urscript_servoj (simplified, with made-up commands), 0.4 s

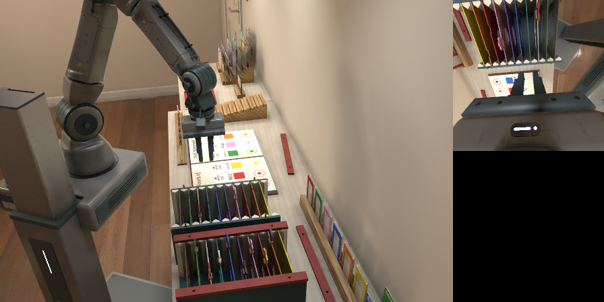R joints 35 20 -59 125 23 47 45, 85 -382 234, -1 0 -100, -45 89 0, 18. Torso joints 589. Base. Camera -811 -805 847, 79 32 -52, 34 -94 -5
servoj([0.6063, 0.3497, -1.0337, 2.1757, 0.4019, 0.8206, 0.7803])
rq_move(214)
set_torso([0.589])
set_base([0.000, 0.000, 0.0000])

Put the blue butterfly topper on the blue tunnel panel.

servoj([0.3745, 0.3571, -1.0058, 2.1595, 0.4125, 0.8270, 1.0271])
set_base([0.000, 0.000, 0.0001])
